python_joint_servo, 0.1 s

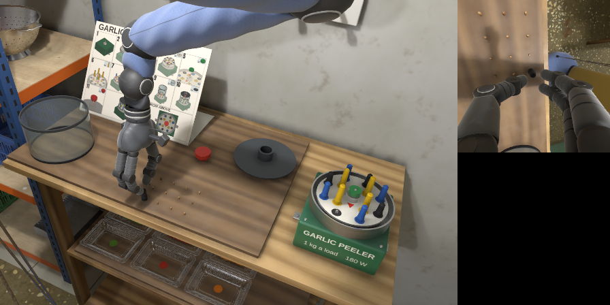R joints 81 19 -122 115 -68 -14 -10, 479 -66 67, -14 -13 -98, -96 -25 16, 22, tips 0 -23 177, 15 21 178, -15 21 178. Torso joints 919. Camera 114 -702 752, 57 53 -63, 72 -69 7
arm.servo_j([1.417, 0.326, -2.129, 2.004, -1.193, -0.237, -0.169])
arm.gripper.move(0.022)
arm.move_thumb(0.000, -0.023, 0.177)
arm.move_index(0.015, 0.021, 0.178)
arm.move_middle(-0.015, 0.021, 0.178)
torso.move(0.919)

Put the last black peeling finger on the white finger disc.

arm.servo_j([1.396, 0.323, -2.137, 1.979, -1.181, -0.252, -0.187])
arm.gripper.move(0.021)
arm.move_thumb(0.000, -0.021, 0.177)
arm.move_index(0.015, 0.019, 0.178)
arm.move_middle(-0.015, 0.019, 0.178)
